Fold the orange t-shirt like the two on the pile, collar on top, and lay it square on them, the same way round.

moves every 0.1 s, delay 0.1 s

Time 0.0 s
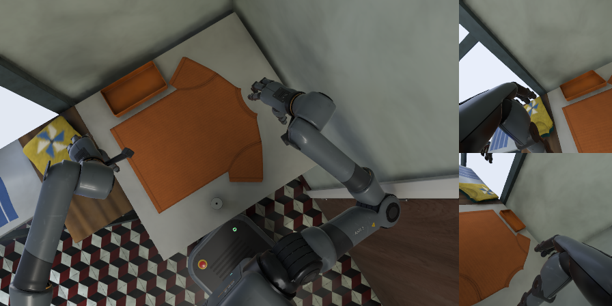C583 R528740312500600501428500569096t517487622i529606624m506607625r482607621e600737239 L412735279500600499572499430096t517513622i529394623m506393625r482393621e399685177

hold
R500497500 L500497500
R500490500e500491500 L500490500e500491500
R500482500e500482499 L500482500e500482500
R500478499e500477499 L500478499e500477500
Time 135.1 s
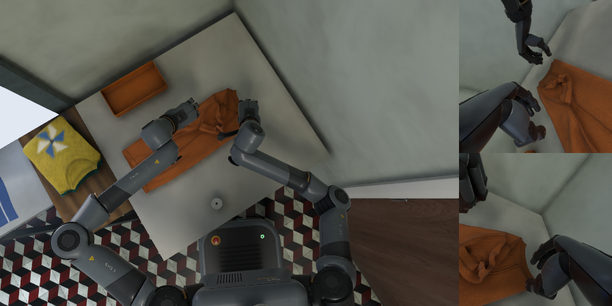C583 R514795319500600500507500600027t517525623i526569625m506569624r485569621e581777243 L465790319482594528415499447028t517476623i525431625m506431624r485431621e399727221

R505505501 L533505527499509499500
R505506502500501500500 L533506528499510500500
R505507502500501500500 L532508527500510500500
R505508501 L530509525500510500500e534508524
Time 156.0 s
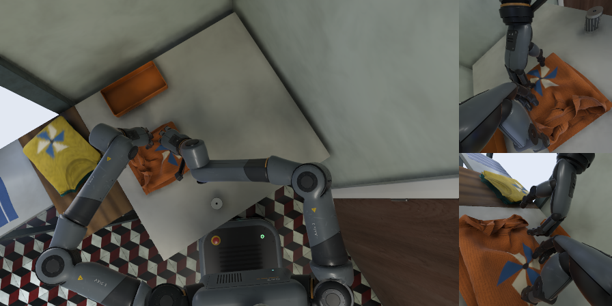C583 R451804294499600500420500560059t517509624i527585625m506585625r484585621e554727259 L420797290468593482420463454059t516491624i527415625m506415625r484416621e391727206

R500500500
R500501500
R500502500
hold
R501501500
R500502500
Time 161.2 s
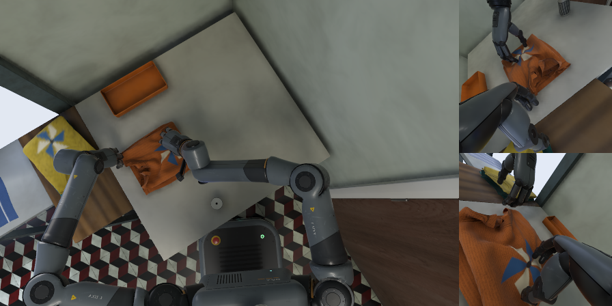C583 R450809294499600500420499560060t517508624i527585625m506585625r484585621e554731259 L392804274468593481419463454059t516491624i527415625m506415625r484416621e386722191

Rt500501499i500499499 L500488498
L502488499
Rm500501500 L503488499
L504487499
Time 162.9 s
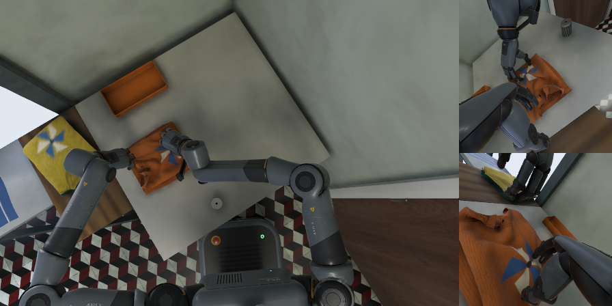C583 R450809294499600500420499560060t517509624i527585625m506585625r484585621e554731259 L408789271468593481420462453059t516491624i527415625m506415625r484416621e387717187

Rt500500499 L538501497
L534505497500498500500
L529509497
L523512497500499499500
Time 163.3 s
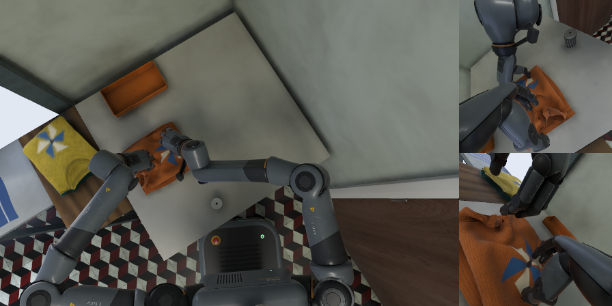C583 R450809294499600500420499560060t517509623i527585625m506585625r484585620e554731259 L425790270467592480422462451059t516491624i527415625m506415625r484416621e387718189

Rm500499500 L515513498501499499500e501500505
L510514499501499500500e500501503
Rt500500501r500500501 L506512500500499500500
Ri500499500 L502512499
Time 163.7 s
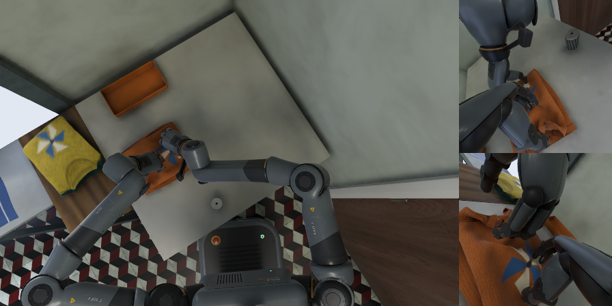C583 R450809294499600500420499560060t517508623i527585625m506585625r484585620e554731259 L431796269468593480422462449059t516491624i527415625m506415625r484416621e387719191

Ri500499500 L499511499
Ri500499500 L497512497
Ri500501500 L495510496
Ri500501500m500501500 L493507495
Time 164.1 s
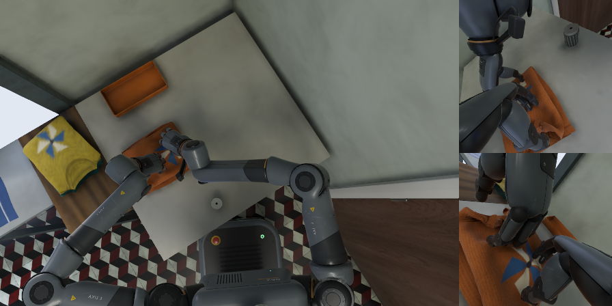C583 R450809294499600500420499560060t517508624i527585625m506585625r484585621e554731259 L430801268468593479423462449059t516491624i527415625m506415625r484416621e387721192

L492504494
Ri500499500 L490502492
L489502492
Rr500500499 L489502492
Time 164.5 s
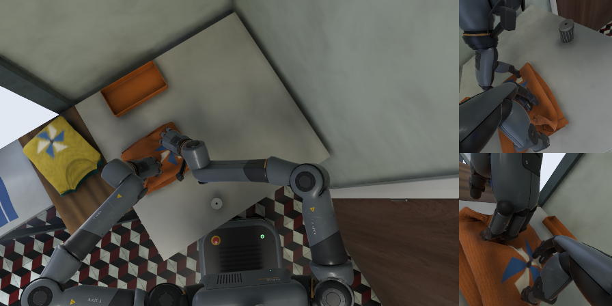C583 R450809294499600500420499560060t517509624i527585625m506585625r484585621e554731259 L426803265468593479423462449059t516491624i527415625m506415625r484416621e387720189

L490501492
L490501492
Rt501500499 L490502492
L490502492
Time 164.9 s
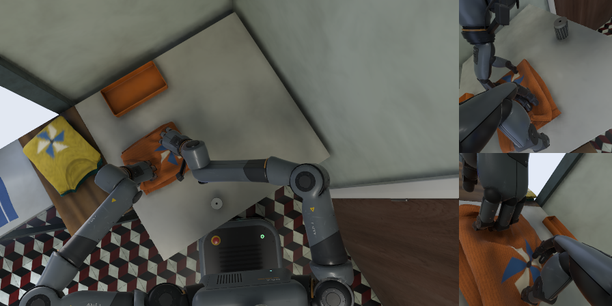C583 R450809294499600500420499560060t517509624i527585625m506585625r484585620e554731259 L422803261468593480422462449059t516491624i527415625m506415625r484416621e387718184

Rm500499500 L490502492500499500500
Rr500500501 L491502492
L491502491
L490502491
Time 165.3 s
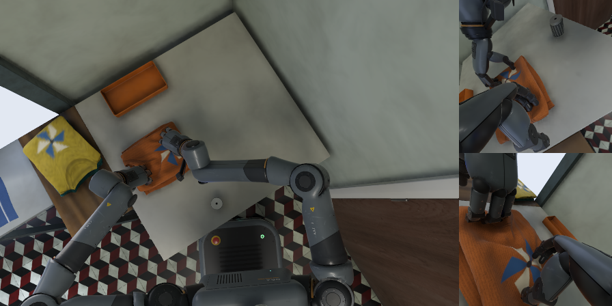C583 R450809294499600500420499560060t517508623i527585625m506585625r484585621e554731259 L418804258469593479423463448059t516491624i527415625m506415625r484416621e387715180

Rt500500501 L490502491
Rt499500501 L491502492
L490502492
L489502492
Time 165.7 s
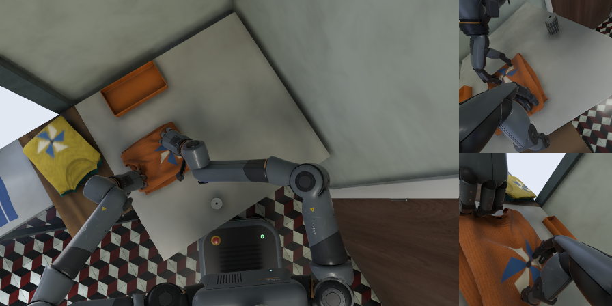C583 R450809294499600500420499560060t517508624i527585625m506585625r484585621e554731259 L413805254469593480423463449059t516491624i527415625m506415625r484416621e388713177

L489502492
Rm500501500 L490502492
L490502492
L490501492
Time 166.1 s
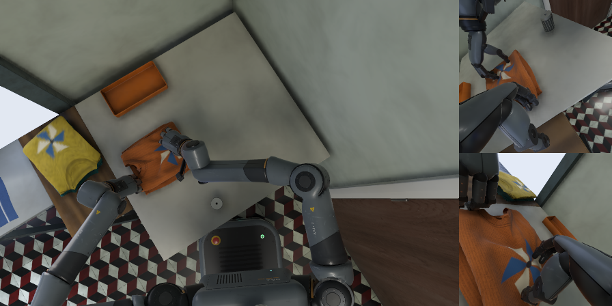C583 R450809294499600500420499560060t517508624i527585625m506585625r484585621e554731259 L409806250469593479423463448059t516491624i527415625m506415625r484416621e388711173

L491497494
Ri500499501r500500499 L492493497
L495490500
L496489502
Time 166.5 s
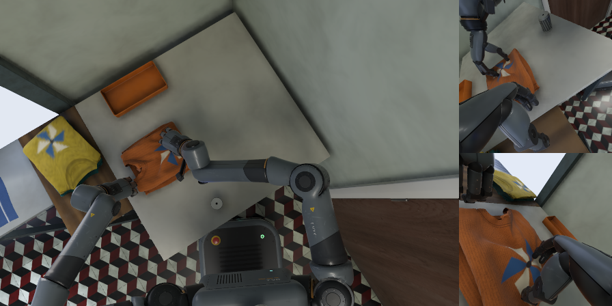C583 R450809294499600500420499560060t517508624i527585625m506585625r484585621e554731259 L405804248469593479423463448059t516491624i527415625m506415625r484416621e389709171

Ri500501500r500499500 L498489504
Rt500505500i500498500m500498500r500495501 L499488505
Rt501510499i500495499m500497499 L499488505
Rt501513499i500493499m500496499 L499488506
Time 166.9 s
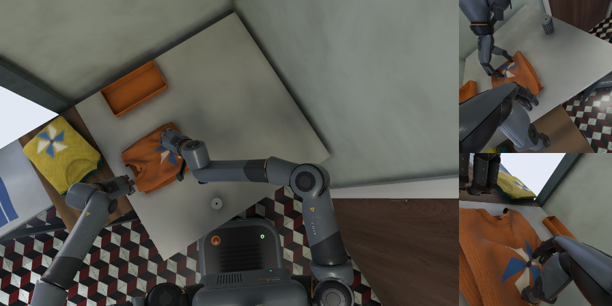C583 R450809294499600500420499560057t517511624i527584625m506584624r484583621e554731259 L404799250469593479423463449059t516491624i527415625m506415625r484416621e390708170

Rm500496500r500496500 L500488506
Rt500505500i500495500m500495501r501494500 L500489506
Rt500501500i500496500m500495500r501494500 L500489506
Rt500499500i500496500m500496500r500495500 L500489505
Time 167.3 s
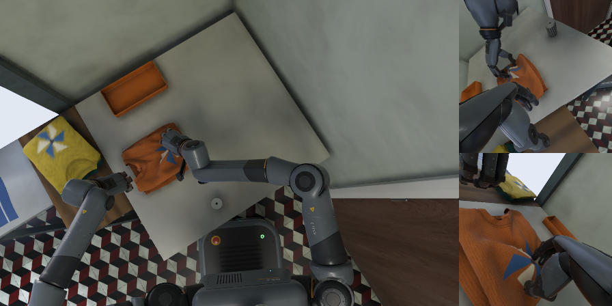C583 R450809294499600500420499560042t517521623i527580625m506579624r485577621e554731259 L404794252469593479423463449059t516491624i527415625m506415625r484416621e390708170

Rm500497500r500496500 L500493503
Rr500497500
L500500500
Rt500499500r500498500
R500500500500500500500
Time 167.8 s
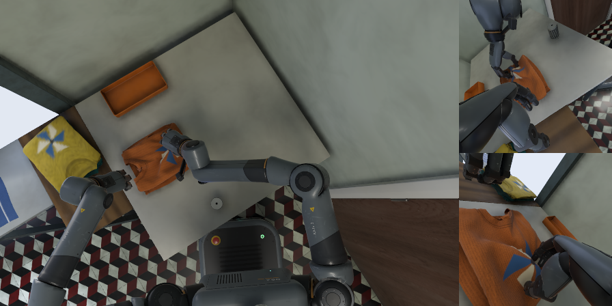C583 R450809294499600500420499560041t517520623i526578625m506576624r485572621e553731259 L404791253469593479423463449059t516491624i527415625m506415625r484416621e390708170

hold
hold
hold
R500500500
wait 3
L500499501
Rt500499500i500500501m500501500r500502500 L499498504500501499500t500504500i500497500m500497500r500496500
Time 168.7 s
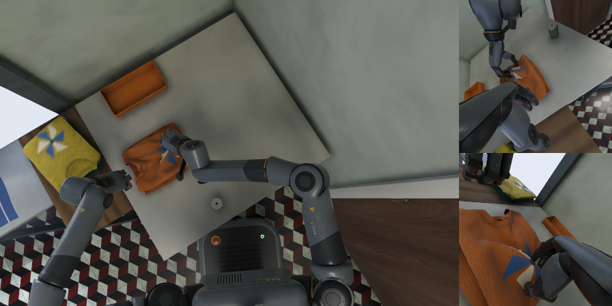C583 R450808294499600500420499560041t517519623i526577625m506576624r485571621e553731259 L404791253469593479423462449059t516491624i527415625m506415625r484416621e390708170

Rt500493500i500505500m500506500r499509500 L499498507501503498500
Rt500488500i501509500m500511500r499514500 L499497509502504498500
Rt500488500i501509499m500511500r499514500 L500497511502504497500
Ri501508500r499510500 L500496513501504496500
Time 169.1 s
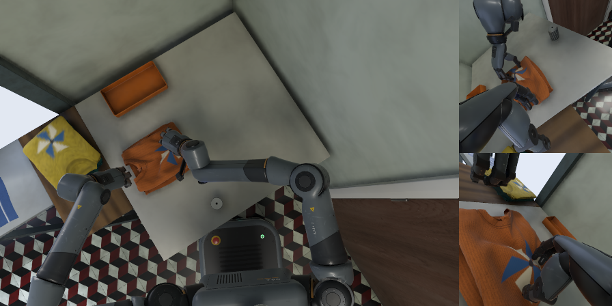C583 R450808294499600500420499560056t517511623i527583625m506583624r484581621e554730259 L404790256471594482420466451066t516495624i527412625m506412625r484412621e389709172

Ri501506500r499507499 L500496514501504496500
Rt499498500 L500496515502505496500
R500500500 L501496516502506495500
R501496500500502500500r500500501 L502496517502506495500
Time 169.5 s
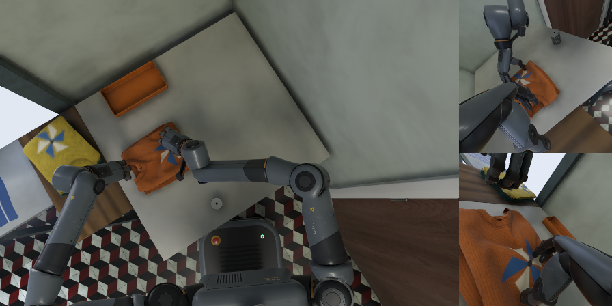C583 R450808294499600500420499560067t517505623i527589625m506588624r484590621e554730259 L404788263476596486414472457066t516495624i527412625m506412625r484412621e388711176

R501491499500505499500t500499501r500498500 L502497518502506494500
R500486498499508499500t500500501r500498500 L503497518502507494500
R499482497499510499500t500501500i500498500 L504497518503507495500
R499479495500511499500t501504500m500499500r500496500 L505497518503506495500
